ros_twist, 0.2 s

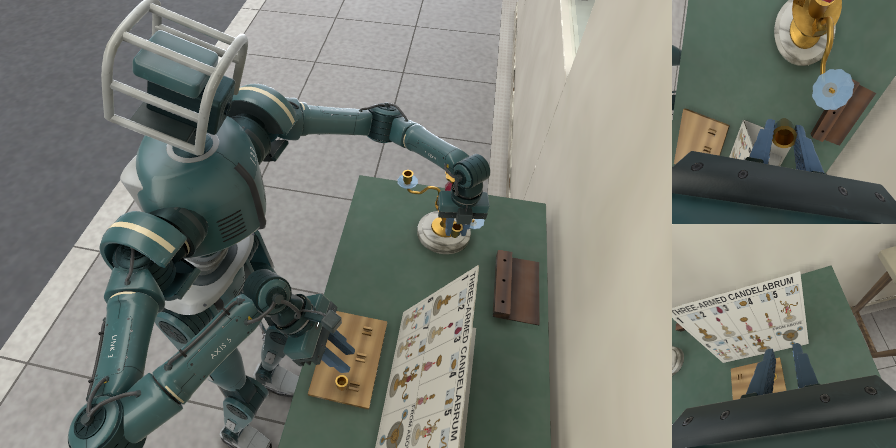R 441 -219 373, 59 9 -80, 14 -99 -2, 25. L 535 272 228, -2 3 -100, 94 35 -1, 27. Base. Camera 615 -630 1254, -27 60 -76, 92 39 -2

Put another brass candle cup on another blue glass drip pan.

right_twist: {linear: {x: 0.000, y: 0.000, z: 0.000}, angular: {x: 0.00, y: 0.00, z: 0.00}}
right_gripper: {position: 0.025}
left_twist: {linear: {x: 0.076, y: 0.162, z: 0.056}, angular: {x: 0.03, y: 0.00, z: 1.05}}
left_gripper: {position: 0.018}
cmd_vel: {linear: {x: 0.000, y: 0.000}, angular: {z: 0.00}}
